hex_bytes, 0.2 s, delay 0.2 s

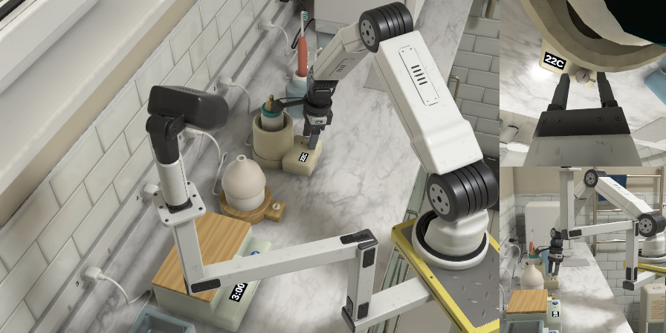R 79 1096 1190, -17 99 -3, -18 0 98, 42. Camera 1164, -5 71 71, 100 7 0

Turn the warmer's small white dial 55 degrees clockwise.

7F4800803800800800F87
